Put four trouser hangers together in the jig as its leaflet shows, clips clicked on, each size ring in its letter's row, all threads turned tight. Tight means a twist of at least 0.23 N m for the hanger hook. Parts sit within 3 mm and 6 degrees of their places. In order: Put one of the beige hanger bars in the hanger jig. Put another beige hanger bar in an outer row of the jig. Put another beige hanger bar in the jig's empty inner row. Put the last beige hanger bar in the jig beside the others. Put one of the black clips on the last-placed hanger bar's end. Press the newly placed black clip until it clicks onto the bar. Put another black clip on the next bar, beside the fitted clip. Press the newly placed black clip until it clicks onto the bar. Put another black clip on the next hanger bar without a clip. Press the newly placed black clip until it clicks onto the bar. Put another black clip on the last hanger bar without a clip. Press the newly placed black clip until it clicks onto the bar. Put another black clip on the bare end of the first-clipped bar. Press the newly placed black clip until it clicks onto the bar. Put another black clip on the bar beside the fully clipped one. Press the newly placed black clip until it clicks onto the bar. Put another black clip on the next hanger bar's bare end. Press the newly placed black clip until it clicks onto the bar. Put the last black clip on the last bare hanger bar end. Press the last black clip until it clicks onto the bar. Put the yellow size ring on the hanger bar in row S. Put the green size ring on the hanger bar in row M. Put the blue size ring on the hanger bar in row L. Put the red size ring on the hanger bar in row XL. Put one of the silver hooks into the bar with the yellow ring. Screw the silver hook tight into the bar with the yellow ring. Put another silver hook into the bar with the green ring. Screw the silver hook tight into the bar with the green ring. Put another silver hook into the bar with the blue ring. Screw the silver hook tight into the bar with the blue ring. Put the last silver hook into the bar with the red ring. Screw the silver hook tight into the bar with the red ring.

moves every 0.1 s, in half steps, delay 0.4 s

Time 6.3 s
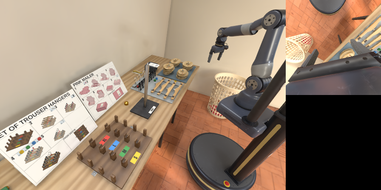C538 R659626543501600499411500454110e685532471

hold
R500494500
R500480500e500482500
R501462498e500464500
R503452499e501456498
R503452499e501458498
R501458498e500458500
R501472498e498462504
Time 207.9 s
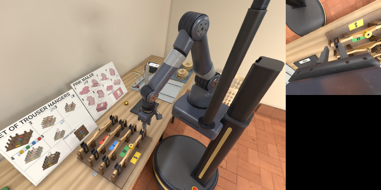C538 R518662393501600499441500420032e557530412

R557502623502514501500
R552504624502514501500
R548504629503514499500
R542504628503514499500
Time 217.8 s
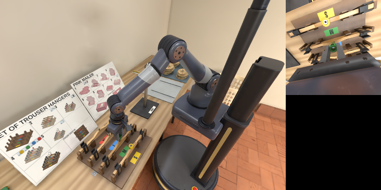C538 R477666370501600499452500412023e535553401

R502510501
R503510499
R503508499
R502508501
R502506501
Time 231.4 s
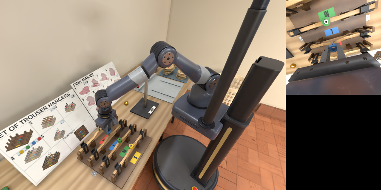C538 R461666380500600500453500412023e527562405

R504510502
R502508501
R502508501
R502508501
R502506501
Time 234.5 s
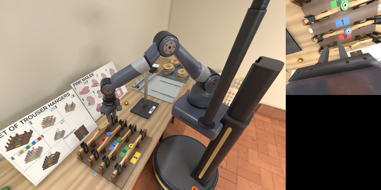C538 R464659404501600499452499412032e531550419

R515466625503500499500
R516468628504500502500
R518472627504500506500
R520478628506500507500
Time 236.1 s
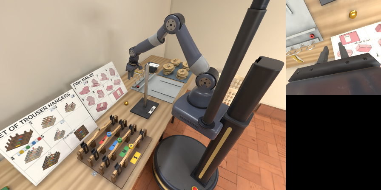C538 R484656511482598510452500412035e547543470

R536572550506500507500
R523556529
R512538512
R506518502
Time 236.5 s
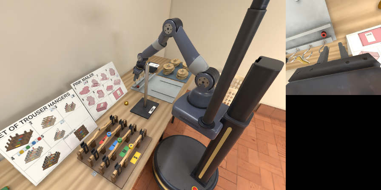C538 R494673529475596514452500412035e548552484

hold
hold
hold
hold
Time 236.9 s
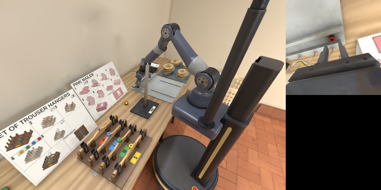C538 R497682533473595515452500412035e547558489

hold
R501498498
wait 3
R503510499
R503522499499500502500
R504534500
R502538501
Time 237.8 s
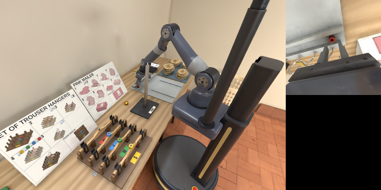C538 R497682533474595515452501412035e547558489

R502536501
R503528499
R503514499
hold
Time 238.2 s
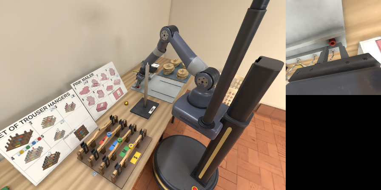C538 R497689533473595515452500412035e545563491

hold
R503498499502498501465
hold
R501498498500500500500
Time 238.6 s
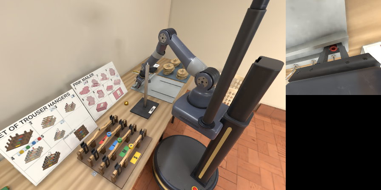C538 R497693533473595515452500412035e544566492

hold
hold
hold
R502484501
R505468498
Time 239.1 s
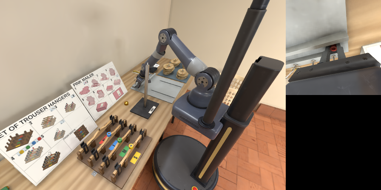C538 R497693533473595515452500412023e544565492

R514446486498502499500
R529434471495502496500
R556440443489504491500
R577460420484506487500
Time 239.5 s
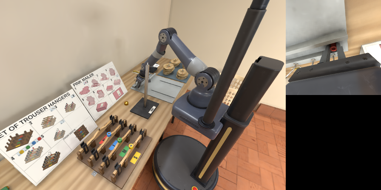C538 R497691533473595515452500412023e544565492

R587470406484506487500
R589474401485506485500
R588474398483506484500
R584472397483506484500
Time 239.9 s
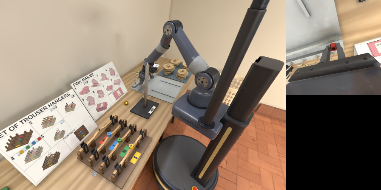C538 R506679524477597511450498413023e550553487

R581470395486504486500
R577470394487504484500
R574468390487500484500
R568468390489496485500
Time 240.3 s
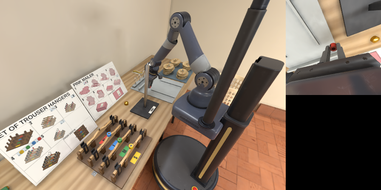C538 R527673501489599499445493417023e559538476

R558466388494492484500
R548466381495486485500
R529468378499476487500
R504470380503468488500
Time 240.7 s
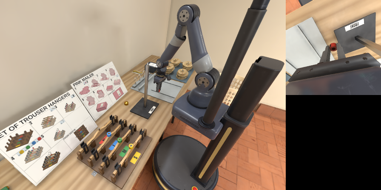C538 R543666478500600491444493417023e565528464

R468478389506466492500
R438486400508466497500
R412492411508472501500
R395498424509482504500
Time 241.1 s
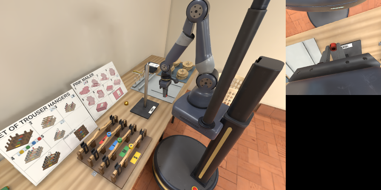C538 R549659452512599494458499409023e570522446

R385504432508492508500
R385506439507498509500
R383506442505500513500
R379508443506504516500
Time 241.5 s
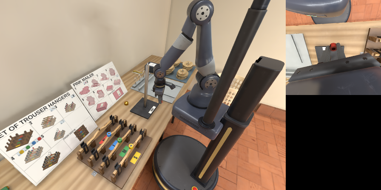C538 R532657434513599504477507403023e563524433

R378508445506506516500
R377506446505508515500
R377506446503510519500
R379506447502512520500
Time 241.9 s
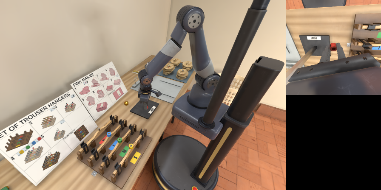C538 R507658421506599510476511404023e552531424

R382502446500512520500
R381500444500512520500
R382498440500514522500
R387498440499514523500
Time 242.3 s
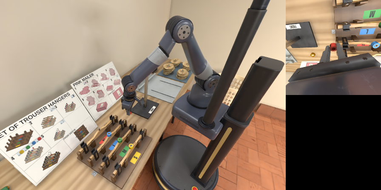C538 R481660409495599513467511406023e541541417

R400504443497512523500
R422514452496510520500
R452522469496506514500
R478526484
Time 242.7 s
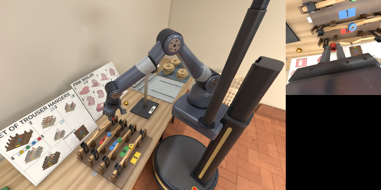C538 R456660396482597515457506410023e532553410

R495516496
hold
hold
hold
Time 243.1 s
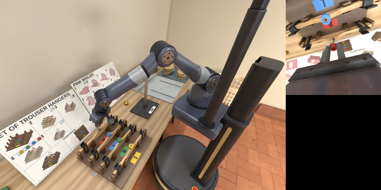C538 R444664389474595514452500412023e527562406

hold
R501500503
hold
R501498503
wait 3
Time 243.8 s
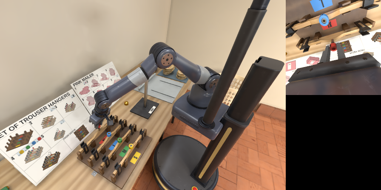C538 R444665389473595514452500412023e526563406

R502502501502502501500
R503506499
R503508499502500501500
R503508499
R504508500
R502508501
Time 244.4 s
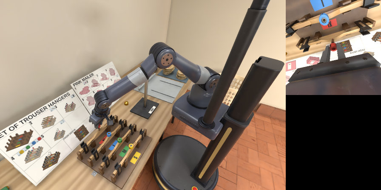C538 R444666389473595515451500413023e526564405

R502506501
R502506501
R502506501
R502508501
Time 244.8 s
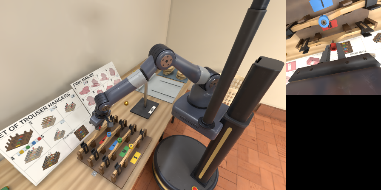C538 R444668389473595515452501412023e526565405

R502508501
R502510501
R502510501
R502508501
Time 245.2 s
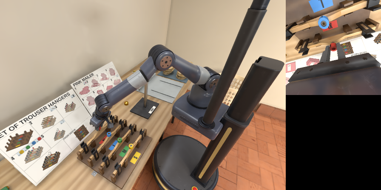C538 R444669389473595515452501412023e525566405

R502506501
hold
hold
R502498501500500500510
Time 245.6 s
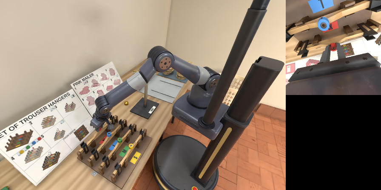C538 R444672389473595515452501413023e525567404

R502498501500500500509
hold
hold
hold
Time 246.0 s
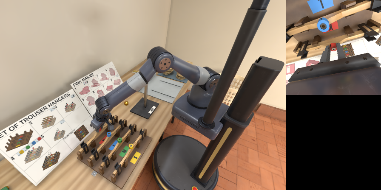C538 R444673389473595516452501413026e524567404

hold
R502484501
R502468505
R503448519500496500500
R503436538501490498500
R506438574502480496500
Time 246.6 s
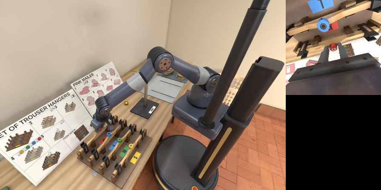C538 R444672389473595516452501413032e525567404

R511452604502470494497
R513464618503468493500
R516466622503466493500
R519470621503466493500
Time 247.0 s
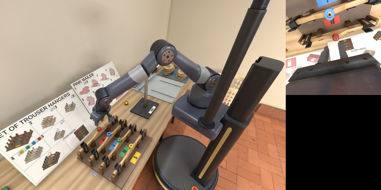C538 R445660397473595514459502409032e528557411

R523472622503466493500
R526476624503464493500
R528482620503464493500
R531486623504464491500
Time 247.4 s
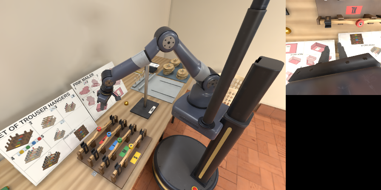C538 R448653423475597509483504402029e532548426

R532488620504464491497
R536492621503464493500
R540496623503464493500
R543502620504464491500
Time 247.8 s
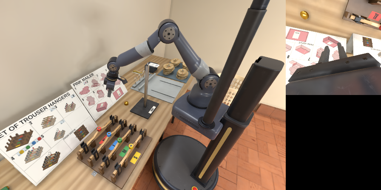C538 R453649449479598504510506401029e535544440

R545506616504464491500
R548510618503464493500
R549512616503466493500
R554516616503464493497
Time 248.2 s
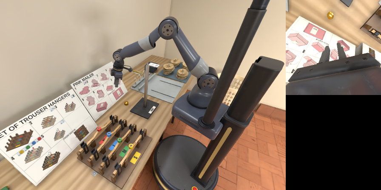C538 R461648475485599501536506407026e538544454

R555522616503464493500
R558524615505466493500
R557526606503466493500
R556528599503468493500
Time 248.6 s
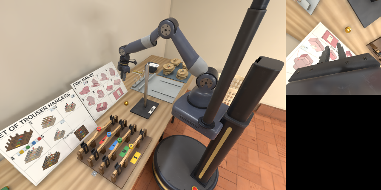C538 R471651500491600499560504420024e539548467

R552530589503472493500
R547532578504476495500
R541534567503478497500
R528532542502486496500
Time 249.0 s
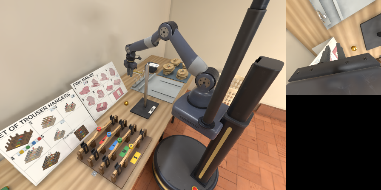C538 R482657524496600498578502438023e542555480

R515528521501494498500
R506514507
hold
R503498499
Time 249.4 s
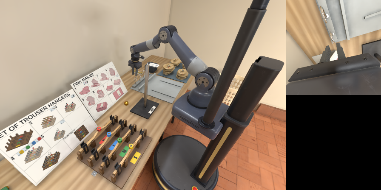C538 R491665538500600499587500451023e543562489

hold
hold
hold
hold
R501498498
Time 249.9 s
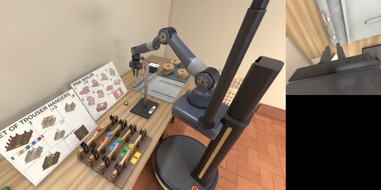C538 R491667539500600499587500451023e543563490

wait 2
R503498499
hold
R503504499501498498500
R504512502
R504526502
R504538502502500501500
R502546501
R501546498
